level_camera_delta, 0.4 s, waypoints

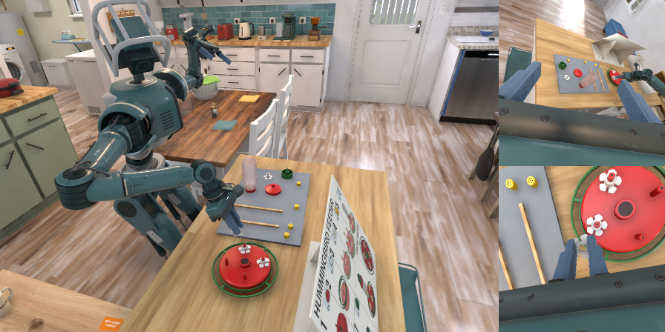R -63 624 660, 40 91 -11, -27 0 -96, 17. L -141 279 1336, 66 38 -65, -55 -34 -76, 110. Base. Camera 718, -2 53 85, 100 4 0

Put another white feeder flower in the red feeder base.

R447494421500507500483 L500500500 B500500500
